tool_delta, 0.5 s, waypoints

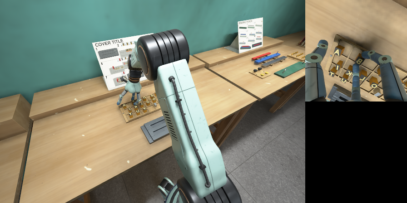R -128 541 569, -18 98 -7, 89 20 41, 71, tips 0 -82 147, 21 12 146, -21 12 147. Base. Camera 577, 0 69 72, 100 0 0

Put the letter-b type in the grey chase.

R500500500500500500492t500500500i494496500m507497499
